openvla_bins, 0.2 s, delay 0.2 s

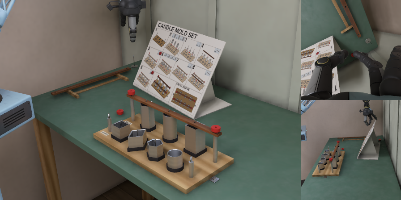R -81 -289 1829, 3 86 51, -14 -51 85, 13, tips 0 -20 176, 30 122 159, 0 17 178, -30 124 157. Base. Camera 719, -5 -90 -43

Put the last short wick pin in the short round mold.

127 134 170 126 98 114 23 128 128 128 128 128 128 128 128 128 128 128 128 128 128 128
